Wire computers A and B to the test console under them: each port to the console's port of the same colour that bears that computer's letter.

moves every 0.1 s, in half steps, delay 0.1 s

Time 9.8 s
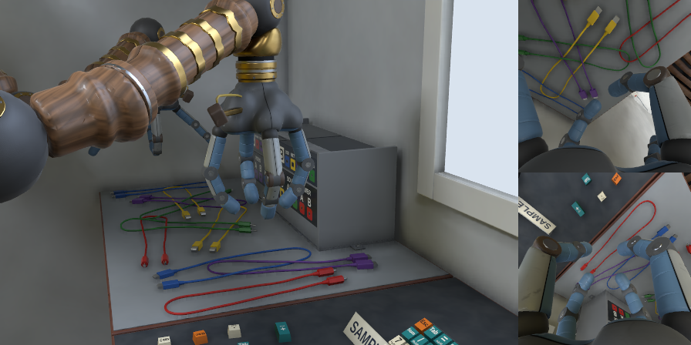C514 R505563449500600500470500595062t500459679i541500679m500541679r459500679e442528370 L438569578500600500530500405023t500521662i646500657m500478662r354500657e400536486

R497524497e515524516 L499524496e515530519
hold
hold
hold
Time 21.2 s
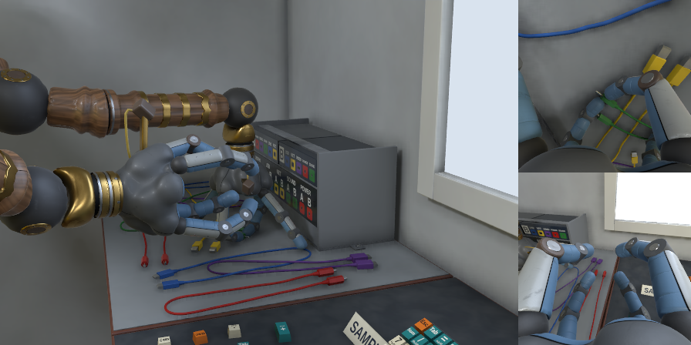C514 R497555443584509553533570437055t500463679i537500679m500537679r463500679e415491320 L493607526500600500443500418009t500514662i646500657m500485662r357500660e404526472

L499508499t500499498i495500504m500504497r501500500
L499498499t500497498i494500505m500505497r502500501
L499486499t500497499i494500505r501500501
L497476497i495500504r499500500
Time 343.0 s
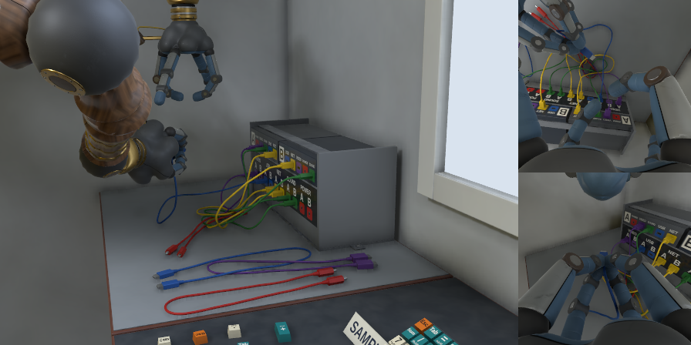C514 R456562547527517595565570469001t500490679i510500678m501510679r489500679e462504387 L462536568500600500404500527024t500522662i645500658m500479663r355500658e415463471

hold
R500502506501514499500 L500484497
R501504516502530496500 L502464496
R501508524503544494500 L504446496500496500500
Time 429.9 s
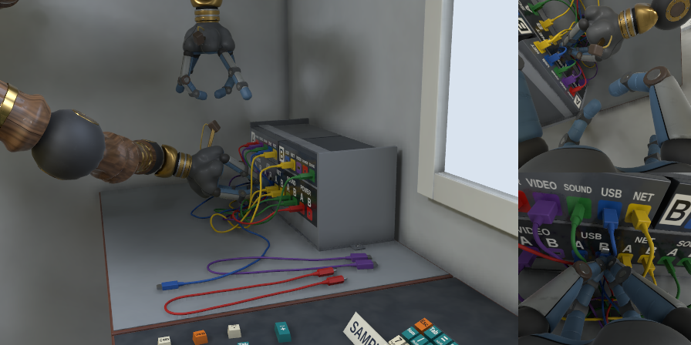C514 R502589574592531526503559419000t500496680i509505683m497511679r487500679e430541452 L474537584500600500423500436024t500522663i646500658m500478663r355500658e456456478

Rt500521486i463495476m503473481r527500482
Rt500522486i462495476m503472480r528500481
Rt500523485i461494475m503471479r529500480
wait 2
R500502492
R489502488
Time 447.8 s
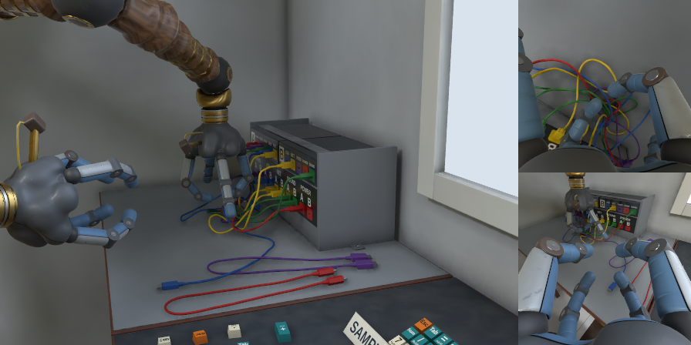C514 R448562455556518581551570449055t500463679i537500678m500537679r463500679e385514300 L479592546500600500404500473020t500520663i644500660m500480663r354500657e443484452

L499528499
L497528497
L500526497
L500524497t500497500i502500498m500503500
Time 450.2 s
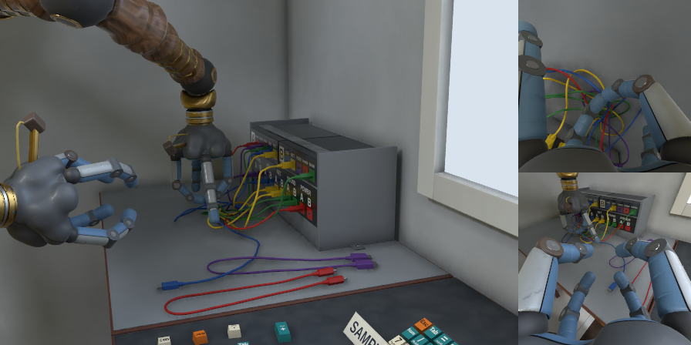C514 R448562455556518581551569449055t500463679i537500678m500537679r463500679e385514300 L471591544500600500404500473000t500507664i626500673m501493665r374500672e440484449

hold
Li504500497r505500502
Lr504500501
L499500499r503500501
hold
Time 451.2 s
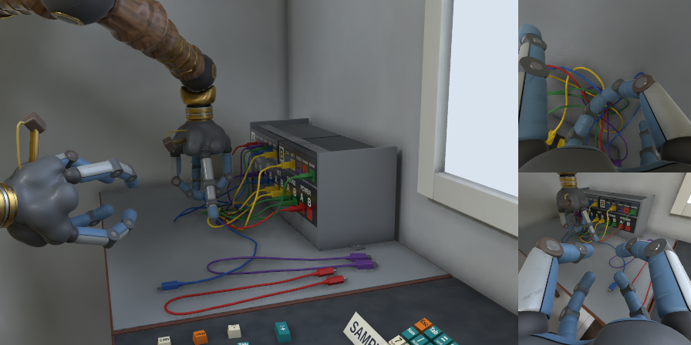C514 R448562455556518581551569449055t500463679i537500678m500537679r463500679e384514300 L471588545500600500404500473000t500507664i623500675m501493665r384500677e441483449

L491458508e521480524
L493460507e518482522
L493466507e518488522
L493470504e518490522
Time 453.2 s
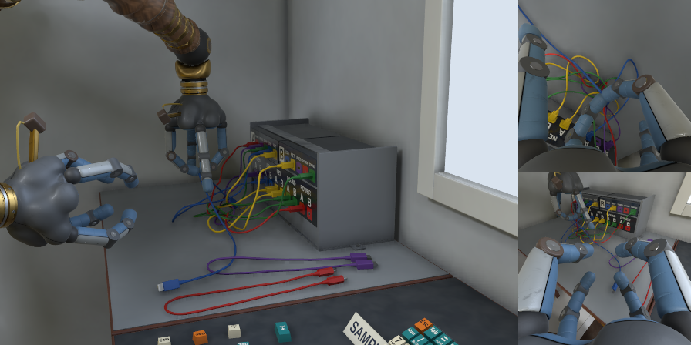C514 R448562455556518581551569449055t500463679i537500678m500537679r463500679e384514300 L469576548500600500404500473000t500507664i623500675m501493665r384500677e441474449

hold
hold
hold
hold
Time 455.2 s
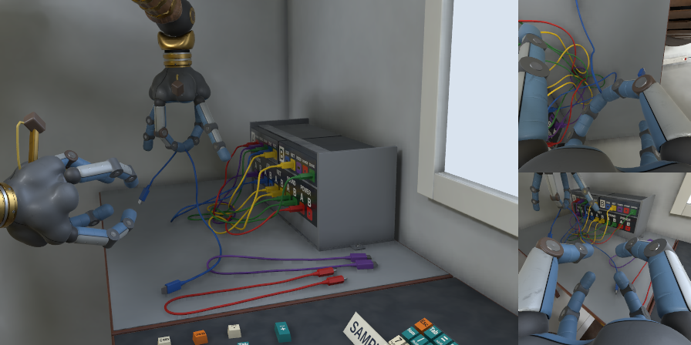C514 R448562455556518581551569449055t500463679i537500678m500537679r463500679e385514300 L462560542500600500439500420000t500507664i623500675m501493665r384500677e433462442

hold
hold
hold
hold
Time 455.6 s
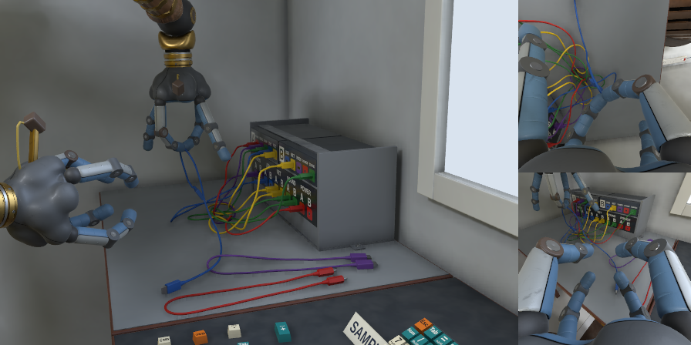C514 R448562455556518581551569449055t500463679i537500678m500537679r463500679e385514300 L462560542500600500439500420000t500507664i623500675m501493665r384500677e433462442

hold
hold
L497500497501498499500
hold
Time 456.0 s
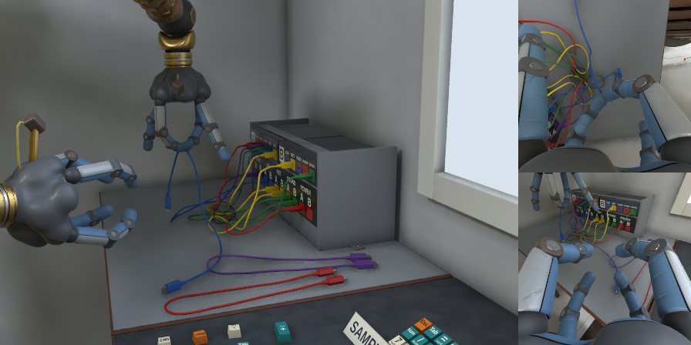C514 R448562455556518581551569449055t500463679i537500678m500537679r463500679e385514300 L462560542500600500439500421000t500507664i623500675m501493665r384500677e433462442

hold
hold
hold
hold
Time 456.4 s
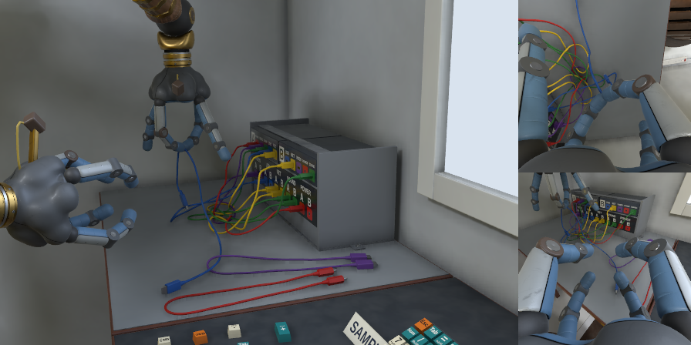C514 R448562455556518581551569449055t500463679i537500678m500537679r463500679e385514300 L461560542500600500440500420000t500507664i623500675m501493665r384500677e433462442

hold
hold
hold
hold
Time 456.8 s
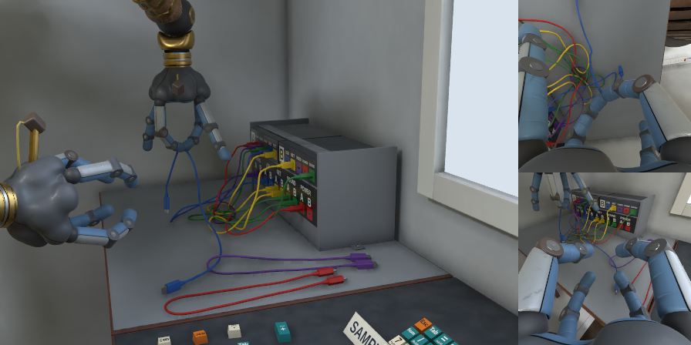C514 R448562455556518581551569449055t500463679i537500678m500537679r463500679e385514300 L461560542500600500440500420000t500507664i623500675m501493665r384500677e433462442

hold
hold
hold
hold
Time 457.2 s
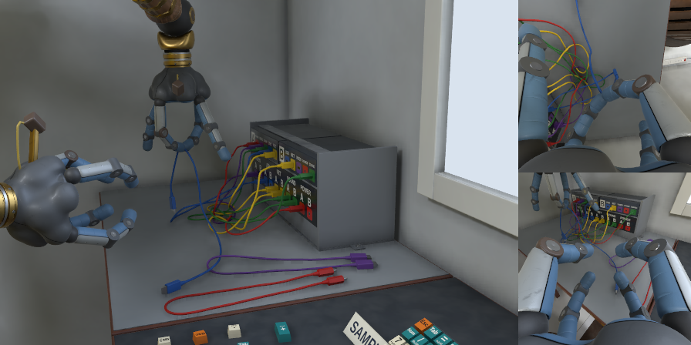C514 R448562455556518581551569449055t500463679i537500678m500537679r463500679e385514300 L461560542500600500440500420000t500507664i623500675m501493665r384500677e433462442

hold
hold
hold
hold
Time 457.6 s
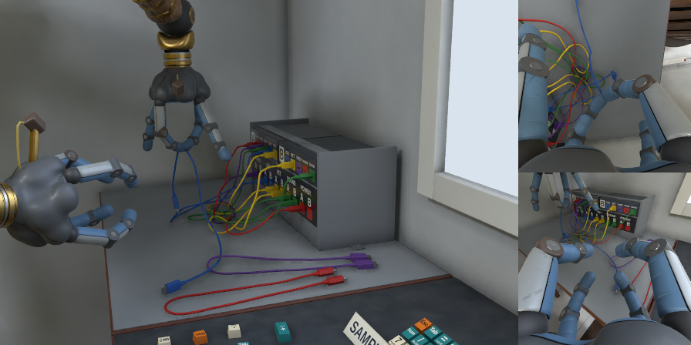C514 R448562455556518581551569449055t500463679i537500678m500537679r463500679e385514300 L461560542500600500440500420000t500507664i623500675m501493665r384500677e433462442

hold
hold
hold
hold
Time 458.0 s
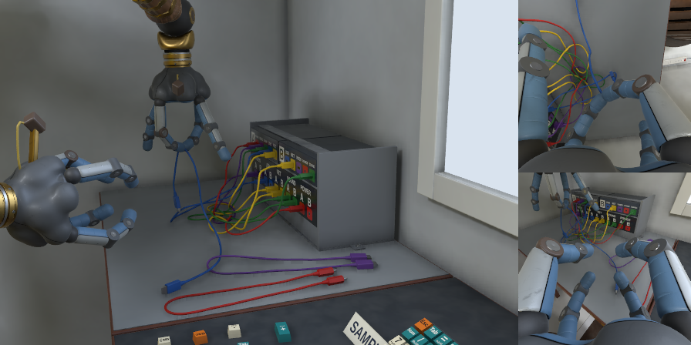C514 R448562455556518581551569449055t500463679i537500678m500537679r463500679e385514300 L461560542500600500440500420000t500507664i623500675m501493665r384500677e433462442

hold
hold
L485504490
L469506482
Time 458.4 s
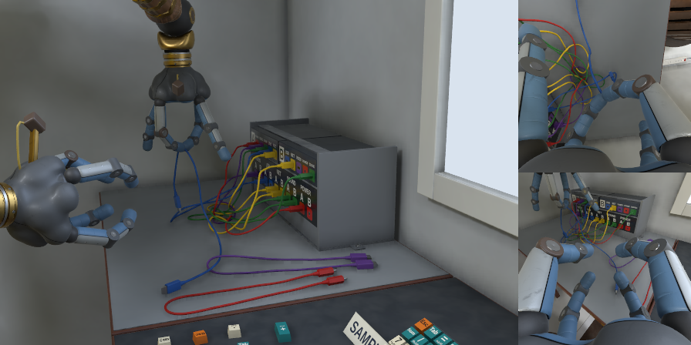C514 R448562455556518581551569449055t500463679i537500678m500537679r463500679e385514300 L461560542500600500440500420000t500507664i623500675m501493665r384500677e433462442

L458508476
L455510474e499502499
L461518468e497504497
L471526464
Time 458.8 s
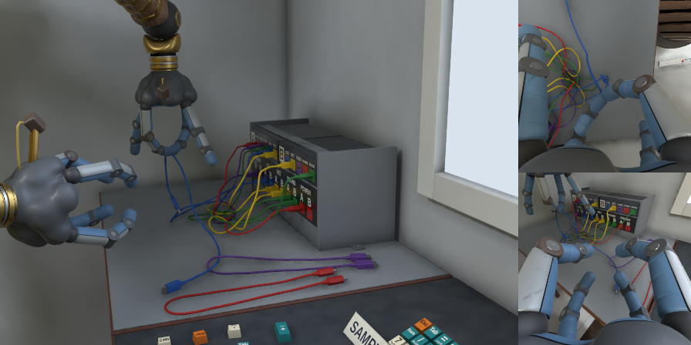C514 R448561455556518581551569449055t500463679i537500678m500537679r463500679e384514300 L454562538500600500440501420000t500507664i623500675m501493665r384500677e428462437

L489534463
L505540465
L515542466
L519540468500502500500
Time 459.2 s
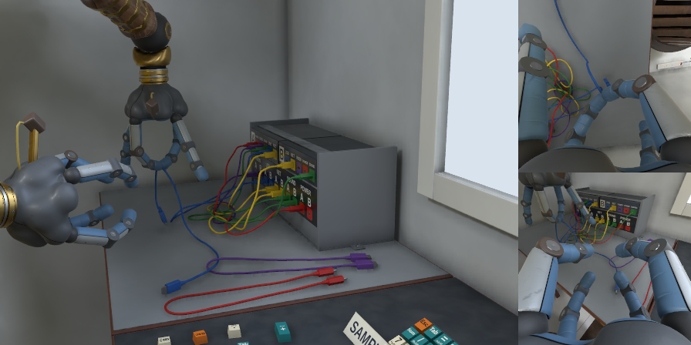C514 R448562455556518581551570449055t500463679i537500678m500537679r463500679e385514300 L451569531500600501440501420000t500507664i623500675m501493665r384500677e422466432

L520540469
L520542469500502500500e515520507
Re539496512 L519542471500504500500e518522510
L520542472499506499500
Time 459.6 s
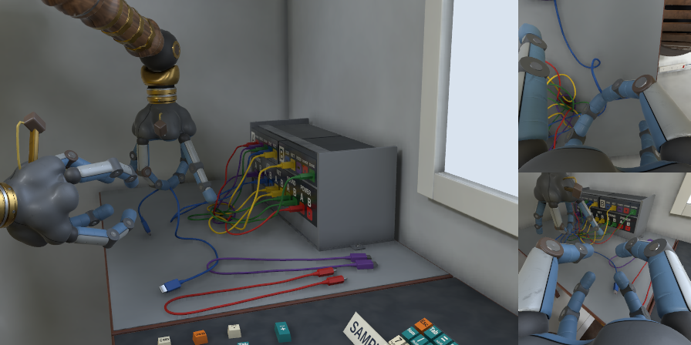C514 R448562455556518581551569449055t500463679i537500678m500537679r463500679e384514301 L456578524499600501439500421000t500507664i623500675m501493665r384500677e420470430

L520542472499508499500
L522540474500510500500
L522542474500510500500
L522542474500510497500
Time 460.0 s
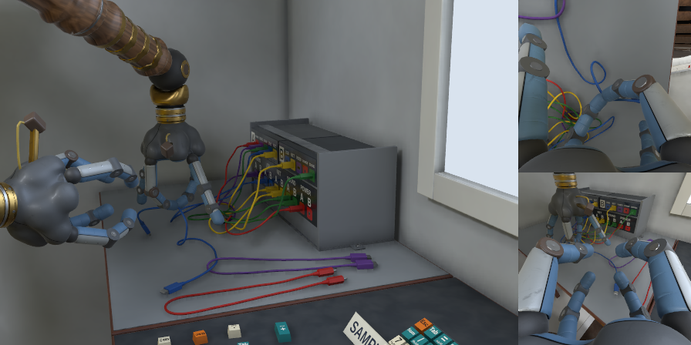C514 R448562455556518581551569449055t500463679i537500678m500537679r463500679e385514300 L461588518499600500435500424000t500507664i623500675m501493665r384500677e418476429

L522542474500510497500
L520542475500510500500e519528515
L517538478500508500500
L515530481499506499500i509500494
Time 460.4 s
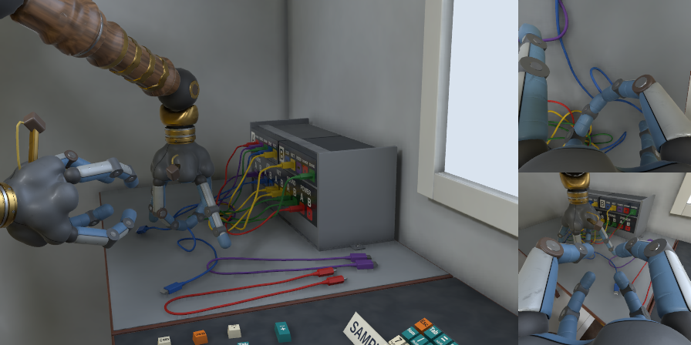C514 R448561455556518581551569449055t500463679i537500678m500537679r463500679e385514300 L466597513499600501429500430000t500507664i623500675m501493665r384500677e418482429

L509518489500504497500t500496494m499508491r492500496
L502508496t500507497i516500489m499495496r483500491
L497506497t500514499i521500484m499485498r474500484
L497506497500500500500t500515501m499483500r481500487
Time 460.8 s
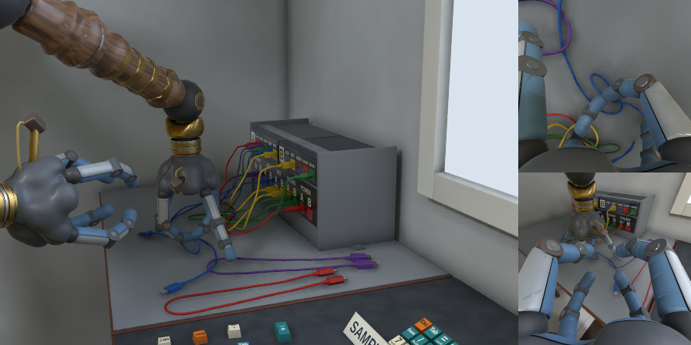C514 R448562455556518581551570449055t500463679i537500678m500537679r463500679e385514300 L468601511500600500427501432000t500509662i628500671m501493662r377500673e417485429

L499504499i509500493r486500489
Lt500503500i503500497m500495501
L499486499
L497468500
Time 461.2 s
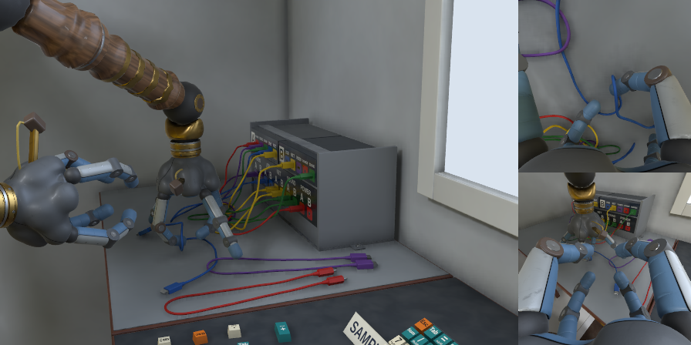C514 R448562455556518581551570449055t500463679i537500678m500537679r463500679e385514300 L468602511500600500427500432027t500523663i645500659m500477662r355500659e418486429

L494452503
L487446512e521468513
L467454537t500498499i499500501m500504498r501500501e532474519
L451466561t500499500i501500500m500502500r499500500
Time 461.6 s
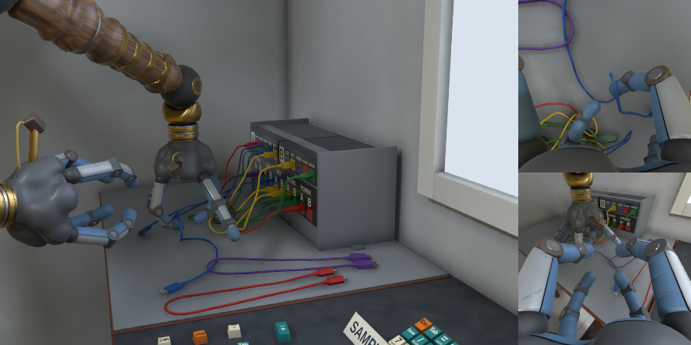C514 R448562455556518581551569449055t500463679i537500678m500537679r463500679e385514300 L467593513500600500427501432027t500523663i646500658m500477663r354500658e417480428

L435474579t500497499i498500501m500504498r502500502
L429474585t500501501i500500499m500499501r500499500
L432476579t500500501i501500499r500499500e567512552
L441480568t500501501r497500497
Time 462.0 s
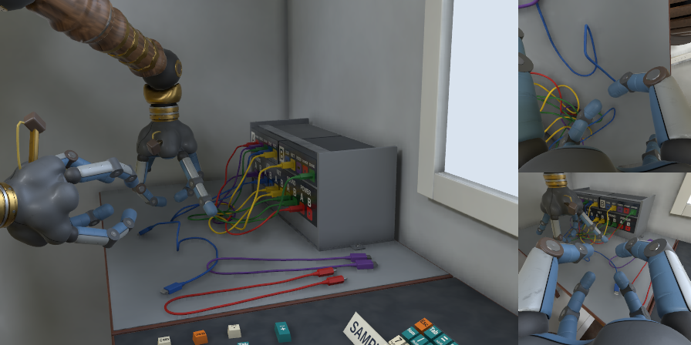C514 R448562455556518581551569449055t500463679i537500678m500537679r463500679e385514300 L454586529501600500427501432022t500521662i642500661m500480662r356500660e424479433

L456486550
L471490533
L486496514
hold
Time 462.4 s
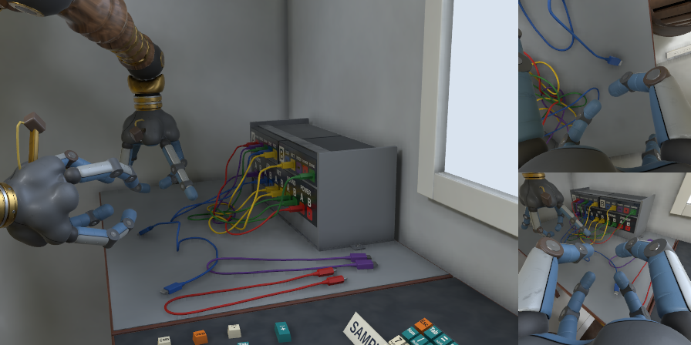C514 R448562455556518581551569449055t500463679i537500678m500537679r463500679e385514300 L444582541501600500427500432024t500522663i644500659m500478663r356500660e431480439

hold
hold
L497486497500498500500
L496470496500492500500
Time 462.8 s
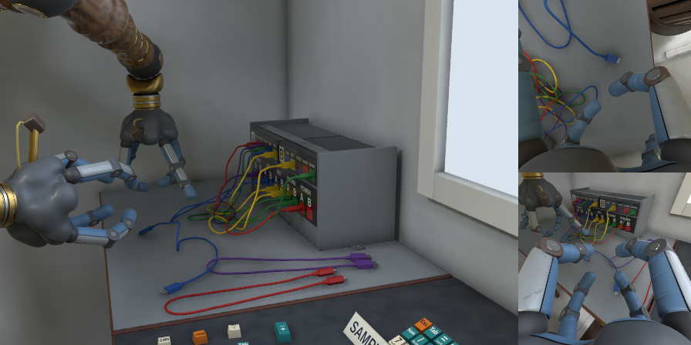C514 R448562455556518581551570449055t500463679i537500678m500537679r463500679e385514300 L444582542500600500427500432024t500522663i645500659m500478663r356500660e432481439

L489458488500476500500
L482456481501460501500e504456504
L476470475501448501500e503456506
L475494474500446500500
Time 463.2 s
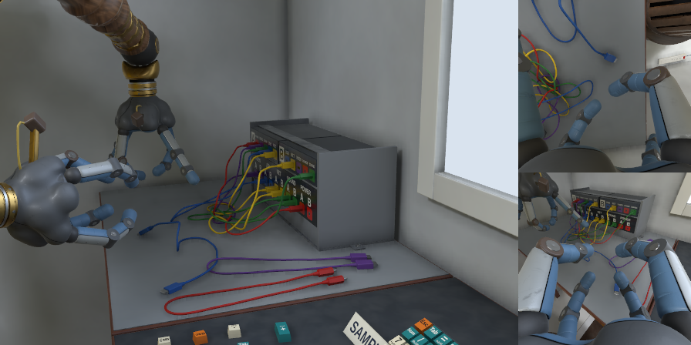C514 R448562455556518581551569449055t500463679i537500678m500537679r463500679e385514300 L442574540500600500440500420024t500522663i645500659m500478663r356500660e429473437

L482530481500464500500
L493558490500484500500
L497558497
L499542499
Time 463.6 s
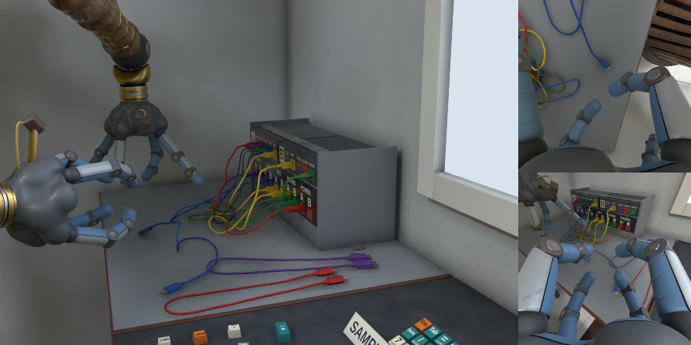C514 R448562455556518581551569449055t500463679i537500678m500537679r463500679e385514300 L438579536500600500464500407024t500522663i645500659m500478663r356500660e427473436

L497520497
L497506497
hold
hold
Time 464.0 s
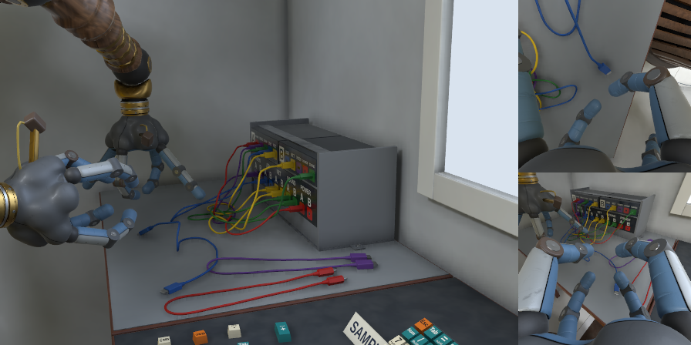C514 R448562455556518581551569449055t500463679i537500678m500537679r463500679e385514300 L438584536500600500464500407024t500522663i645500659m500478663r356500660e428477436

L500518494
L500536492500498500500
L500556492e526538525
L500566492500496500500e525548523
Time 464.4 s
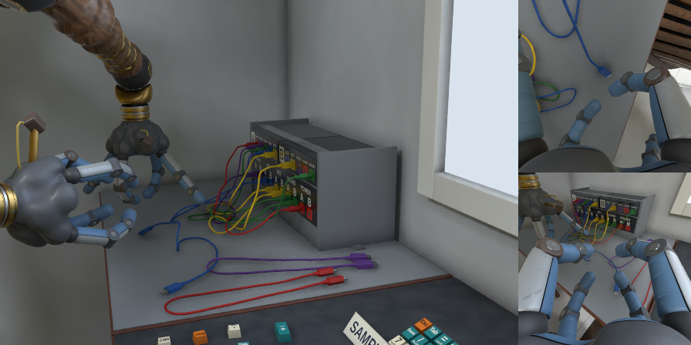C514 R448562455556518581551570449055t500463679i537500678m500537679r463500679e385514300 L438588536500600500465500406024t500522663i645500659m500478663r356500660e428480436

L499562490e519550520
L499550490e517544520
L499536493e518532519
L497526497501498499500
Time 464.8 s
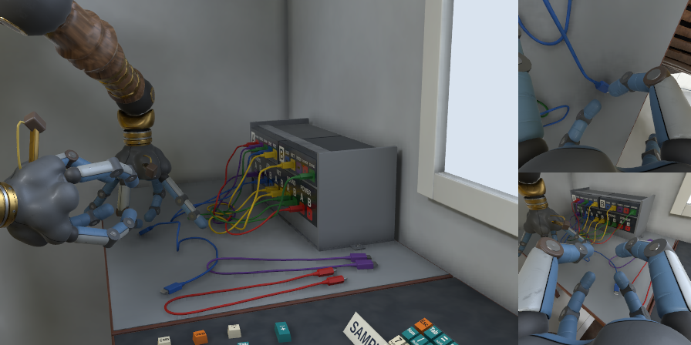C514 R448561455556518581551569449055t500463679i537500678m500537679r463500679e385514300 L439601534499600500467500406024t500522663i645500659m500478663r356500660e428487437

L500520497
L500518497500500500500t500497500i501500499m500503500r498500498
L499514499t500495500m500505500
L499508499t500495500
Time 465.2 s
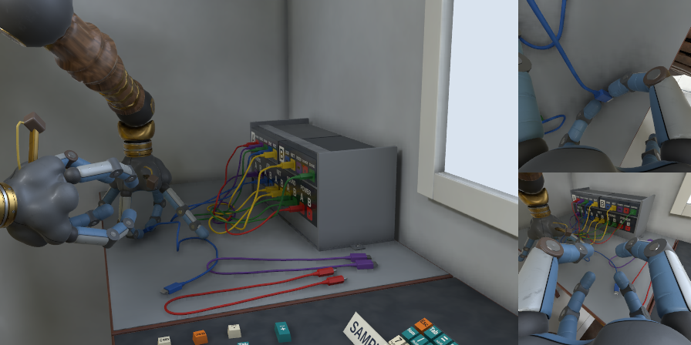C514 R448562455556518581551569449055t500463679i537500678m500537679r463500679e385514300 L439606534500600500467500405023t500521663i645500659m500479663r357500660e428491437

Lt500495500i502500498m500505500
L499506499t500495500m500505500
Lt500501500m500501500
L497508497t500495496i501500499m500509494r499500499
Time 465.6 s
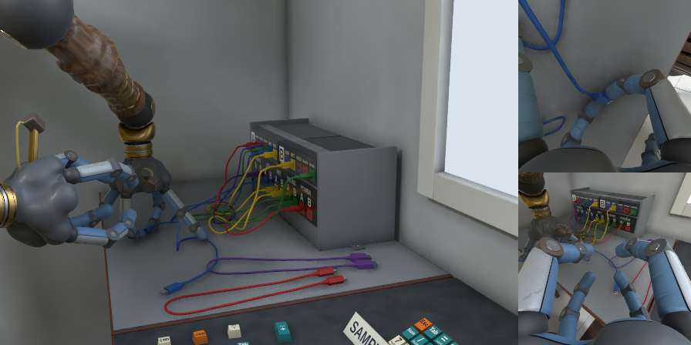C514 R448562455556518581551569449055t500463679i537500678m500537679r463500679e385514300 L439607534500600500467500405013t500515663i643500660m500483663r358500661e428491438

Lt500489491i497500502m500517486r502500502
L497502497t500484488i493500505m500523481r506500505
L499492499i492500507r508500506
L499482499t500486490i492500506m501522483r508500506
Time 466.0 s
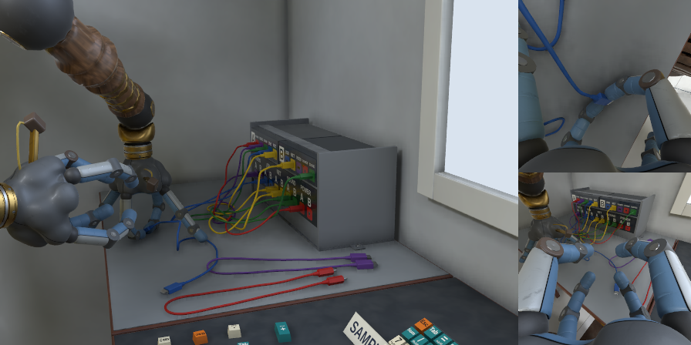C514 R448562455556518581551569449055t500463679i537500678m500537679r463500679e385514300 L439607534500600500467500405010t500514661i641500662m500485661r360500663e428492438

L497476497i494500504r506500504
L497472497i495500503r506500504
L499462499i494500504r506500504
L499448499t500486489i493500504r506500504
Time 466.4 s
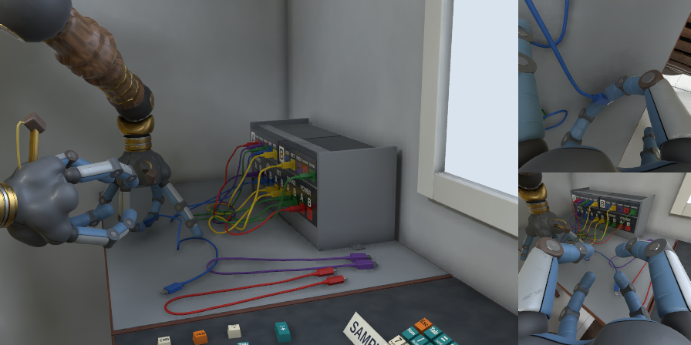C514 R448562455556518581551569449055t500463679i537500678m500537679r463500679e385514300 L439602534500600500467500406009t500514661i630500670m500485661r369500670e428488437

L499432499e519456515
Re539496512 L500418497e518442513
L499412496i497500502e514438514
L502412493500504500500i496500502r500500499
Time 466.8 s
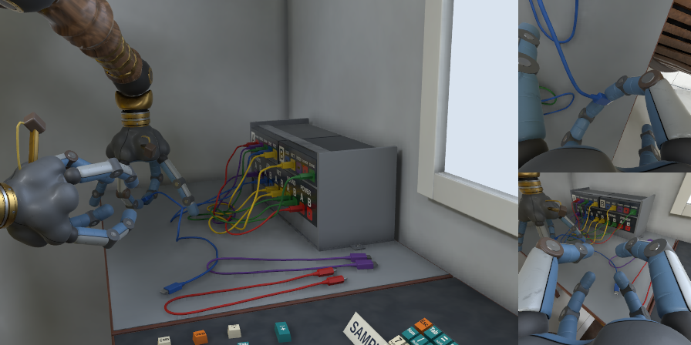C514 R448562455556518581551570449055t500463679i537500678m500537679r463500679e385514300 L439587534500600500467500406009t500514661i623500674m500485661r375500673e427477435

L516420482500520500500
L533432471500538500500i499500500r501500500
L548454460501554501500i499500500r505500503e486478494
L558476450501566501500i498500501r507500503e487490493
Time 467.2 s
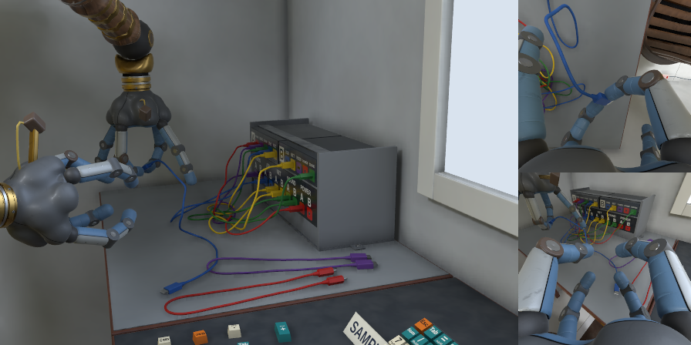C514 R448562455556518581551569449055t500463679i537500678m500537679r463500679e384514300 L442570531500600500454500411009t500514661i620500676m500485661r376500673e421465432

L562486449500570500500e493500493
L559486449500568500500i497500501e497500497
L558484450500568500500i498500500r502500501e501500501
L558484450499568499500e506500503
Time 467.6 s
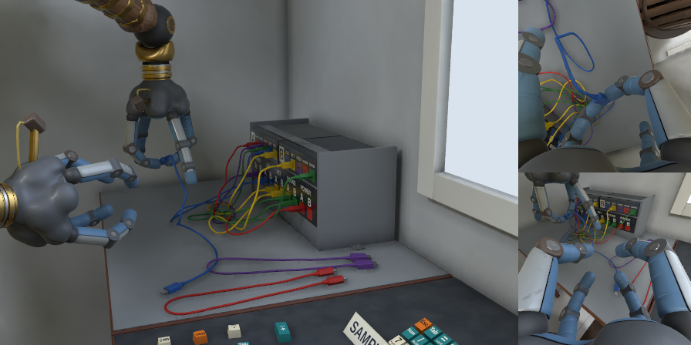C514 R448562455556518581551570449055t500463679i537500678m500537679r463500679e385514300 L454566522500600500420500440009t500514661i618500676m500485661r383500676e413463427

L558486450499568499500e511496509
L559484449499566499500e511496506
L559484449500566500500e514496509
R497502500 L558484450500568500500e517492512
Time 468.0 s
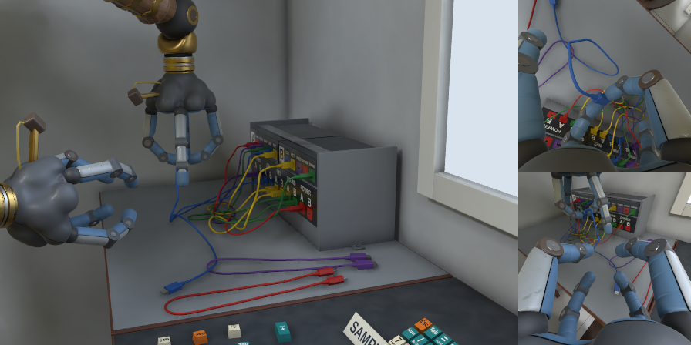C514 R448562455556518581551569449055t500463679i537500678m500537679r463500679e385514300 L468561510500600500400500494009t500514661i616500676m500485661r384500677e410462425

R493502510 L556486452499568499500e521494513
R490502524501500499500 L553488457499564499500e525496515
R485502539 L534512487499550499500e535504519
R481504549 L514534517499532499500
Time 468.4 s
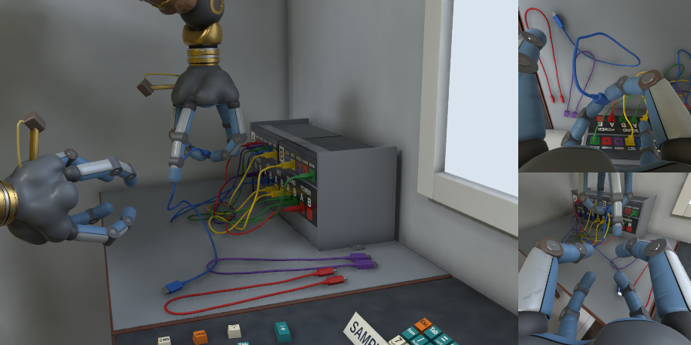C514 R447561458556517581551570449055t500463679i537500678m500537679r463500679e388515302 L481558500500600500410499544009t500514661i616500676m500485661r384500677e410461425

R482502545 L499538531499514499500
R487502532 L491528528
R490502513 L490516515501500499500
L494504503
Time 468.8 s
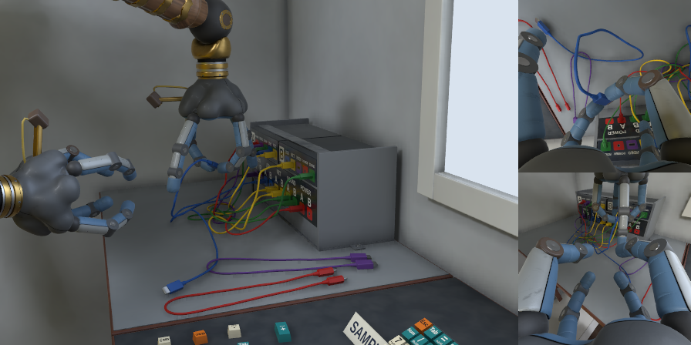C514 R444562468556517581551569449055t500463679i537500678m500537679r463500679e400520309 L483565506500600500418500557009t500514661i616500676m500485661r384500677e415465428

hold
R499502496
hold
R503502494501502499500
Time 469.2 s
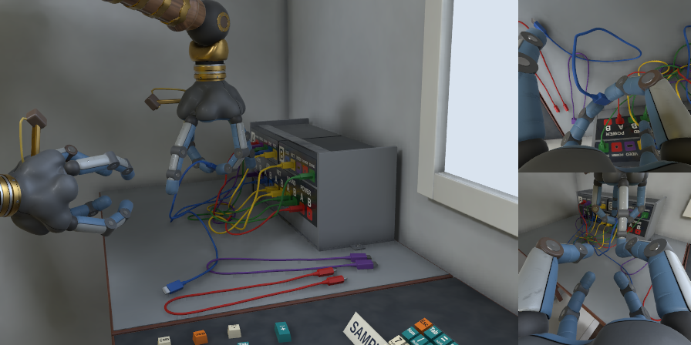C514 R443562468556517581551569449055t500463679i537500678m500537679r463500679e400520309 L482566506500600500418500557009t500514661i616500676m500485661r384500677e415465428

R510500482501508499500
R522500465501514499500 L494502494
R537500446503524497500 L485512490
R550498428503532497500 L472524482
